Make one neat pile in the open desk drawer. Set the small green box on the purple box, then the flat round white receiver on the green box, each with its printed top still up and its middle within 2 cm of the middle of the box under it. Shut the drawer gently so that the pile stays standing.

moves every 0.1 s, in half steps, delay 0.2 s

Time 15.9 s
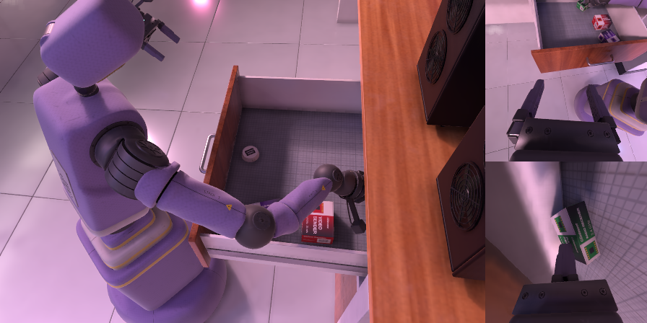C554 R570696354581558503442581501000e489653318 L439642443573559465457499410068e363650448

R492502501
R486500505
R475500508
R465500513
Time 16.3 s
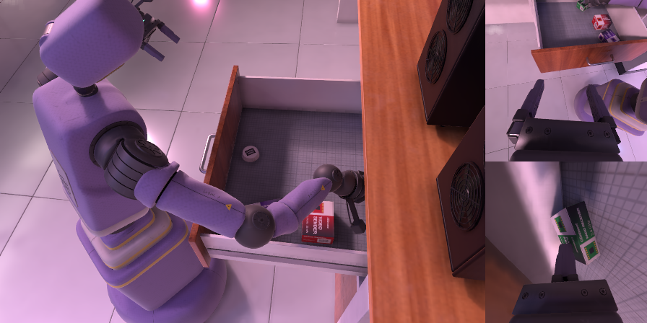C554 R569696355581558502442581501000e489653318 L439642443573559465457499410068e363650448

R457500517
R452500518
R452500520
R452500520
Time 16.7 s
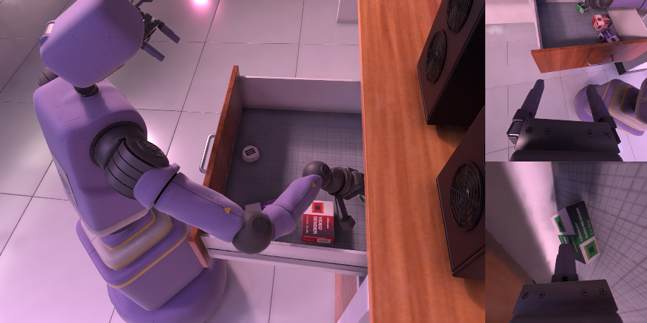C554 R563696357581558502442581501000e488653316 L439642443573559465457499410068e363650448

R452500520
R450500520
R450500520
R452500518
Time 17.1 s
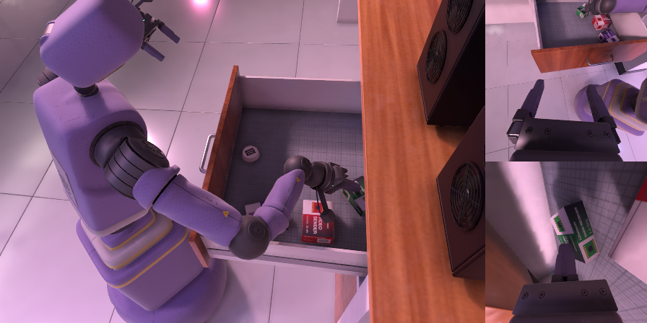C554 R553696362581558502442581501000e486654314 L439642443573559465457499410068e363650448

R461500517
R471500514
R483500507
hold
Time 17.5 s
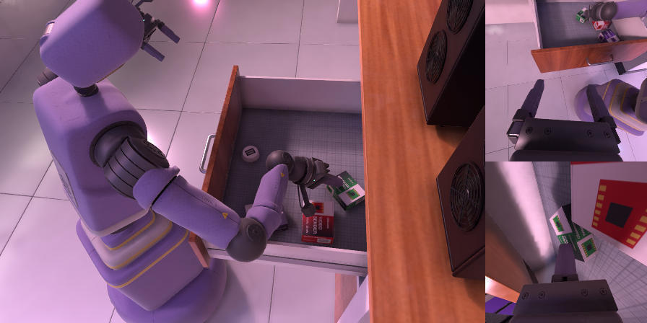C554 R543696366581558502442581501000e485656313 L439642443573559465457499410068e363650448

hold
R494490498
R486478497
R480458498
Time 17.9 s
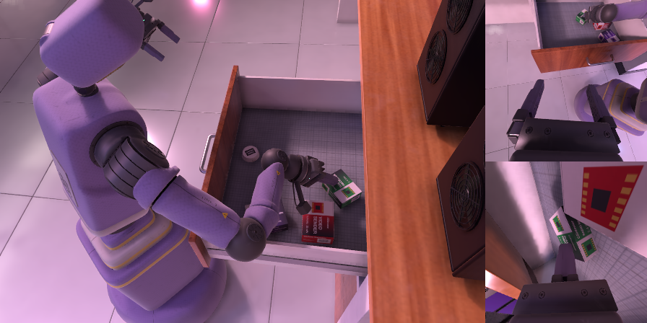C554 R541696367581558502442581501000e485657314 L439642443573559465457499410068e363650448

R478442502498500502500e514478497
R485444513487500509500
R494454526475500516500
R500468528470498520500
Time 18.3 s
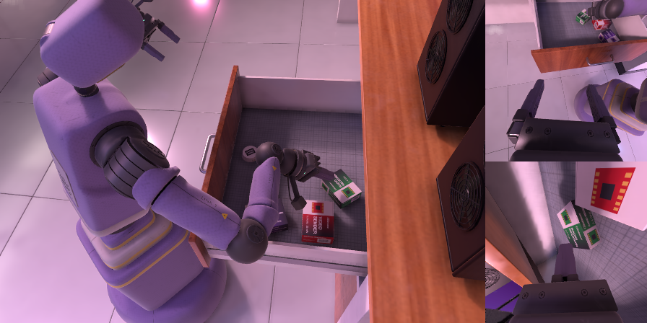C554 R537688367581559502441581501000e486653312 L439642443573559465457499410068e363650448

R502482524470498520500
R505494518472498520500
R505502514472498520540
R506508506470498520540
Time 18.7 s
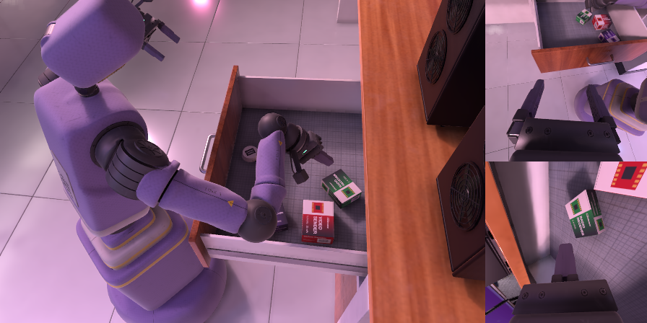C554 R537681373572568489431570484000e491653323 L439642443573559465457499410068e363650449

R506510500470500520540
R506512496472500520540
R504512494472498520540
R503512492472498520530
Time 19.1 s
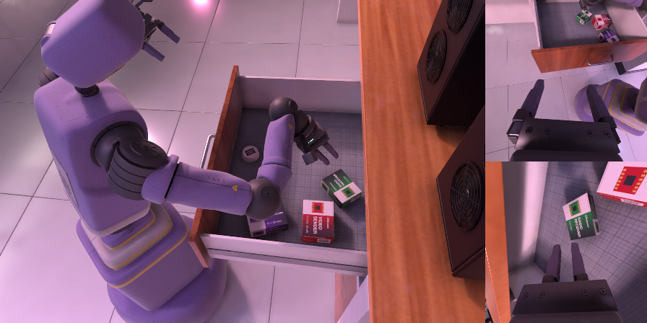C554 R539683375561575474421554470024e493652334 L439642443573559465457499410068e363650448

R503510492472498518500
R503510492470498518500
R503510492470498520500
R501510492470500520500
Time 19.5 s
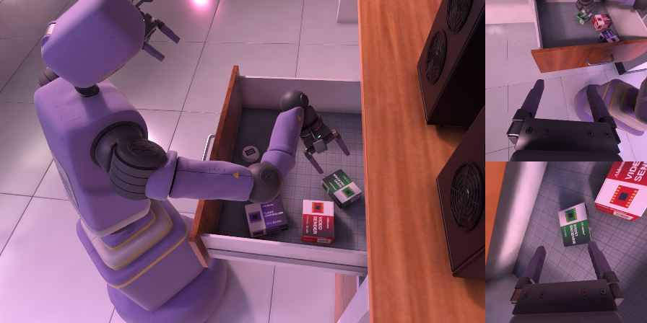C554 R540686374550576458415533459068e494651342 L439642443573559465457499410068e363650448

R501508490472500518500
R501506490477498516500
R501506492481498515500
R501512490487500507500
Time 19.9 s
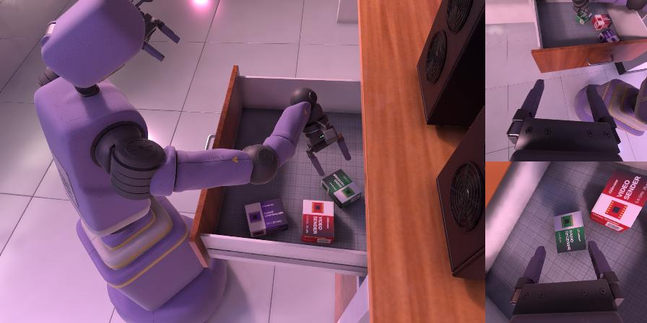C554 R541688373539571442412510453068e492649352 L439642443573559465457499410068e363650448

R501516488496500502500
R499510490
hold
hold
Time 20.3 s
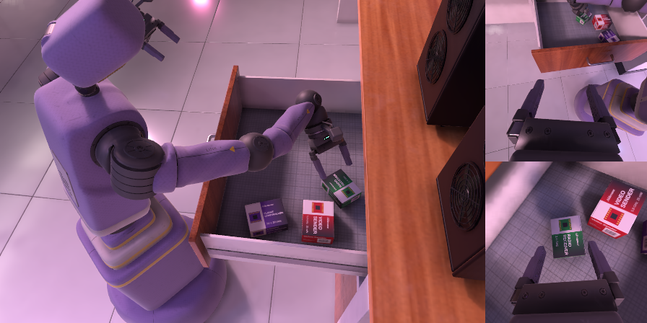C554 R542691371535567435412499452068e491648358 L439642443573559465457499410068e363650448

hold
hold
R496498496
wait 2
R499510486500498500500
R504522476498498498500
R508536475498498498500
